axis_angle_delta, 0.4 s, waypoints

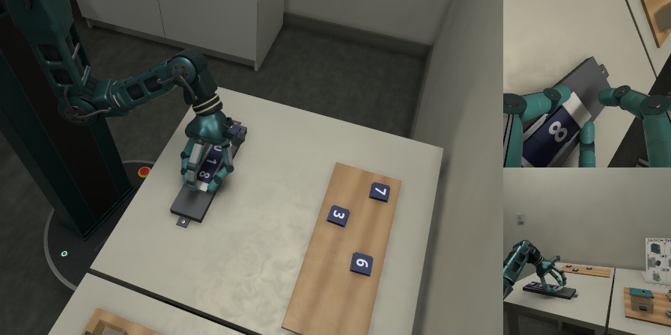R 375 2 792, 18 -68 -71, -77 -54 33, 40, tips 0 -30 152, 20 11 150, -27 16 152. Camera 773 -389 1606, -32 49 -81, 83 55 0

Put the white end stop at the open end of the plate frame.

position: 0.0 0.1 0.0; gripper: 3.6; thumb: 0.0 0.1 0.0; index: 0.0 0.0 0.0; middle: 0.1 -0.1 0.0
